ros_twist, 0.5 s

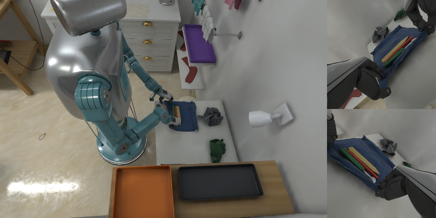R 403 -120 32, -9 0 -100, 100 0 -9, 0, tips 14 40 125, 21 50 126, 4 50 125. L 377 77 25, 0 0 -100, -100 0 0, 34, tips 15 -22 124, 21 -71 125, 4 -71 125. Base. Camera 239 -595 1079, 10 50 -86, 99 -7 8

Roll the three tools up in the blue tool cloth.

right_twist: {linear: {x: 0.000, y: 0.000, z: 0.000}, angular: {x: 0.00, y: 0.00, z: 0.00}}
right_gripper: {position: 0.001}
right_thumb: {thumb_x: 0.000, thumb_y: 0.000, thumb_z: 0.000}
right_index: {index_x: 0.000, index_y: 0.000, index_z: 0.000}
right_middle: {middle_x: 0.000, middle_y: 0.000, middle_z: 0.000}
left_twist: {linear: {x: 0.002, y: -0.007, z: -0.017}, angular: {x: 0.00, y: 0.00, z: 0.00}}
left_gripper: {position: 0.034}
left_thumb: {thumb_x: 0.000, thumb_y: 0.000, thumb_z: 0.000}
left_index: {index_x: 0.000, index_y: 0.000, index_z: 0.000}
left_middle: {middle_x: 0.000, middle_y: 0.000, middle_z: 0.000}
cmd_vel: {linear: {x: 0.000, y: 0.000}, angular: {z: 0.000}}
